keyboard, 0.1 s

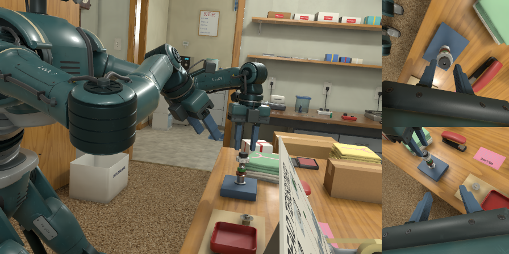R 54 171 831, 54 75 39, 59 0 -81, 56. L 177 240 995, 0 100 0, 99 0 15, 36. Base. Camera 380, 2 19 98, 100 -9 0

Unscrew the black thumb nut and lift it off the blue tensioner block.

L> f2 e1
